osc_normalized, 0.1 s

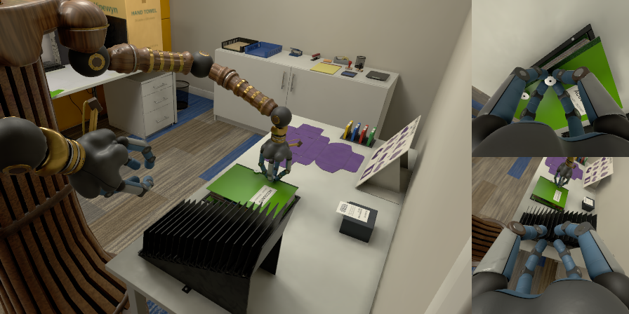R 533 -142 470, 14 78 -61, 86 -40 -31, 28, tips 0 -23 178, 24 1 179, 0 24 179, -23 0 179. L 705 529 81, 0 1 -100, 100 -4 0, 20, tips 0 20 179, 20 0 179, 0 -20 179, -20 0 178. Base. Camera 922 -642 896, -27 81 -53, 94 35 6

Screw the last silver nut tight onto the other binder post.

[0.000, 0.000, 0.000, 0.000, 0.000, 0.000, 0.72, 0.000, 0.000, 0.000, 0.000, 0.000, 0.000, 0.000, 0.000, 0.000, 0.000, 0.000, 0.000, 0.000, 0.000, 0.000, 0.000, 0.000, 0.000, 0.78, 0.000, 0.000, 0.000, 0.010, 0.004, -0.002, 0.000, 0.000, 0.000, 0.000, 0.000, 0.000, 0.000, 0.000, 0.000]
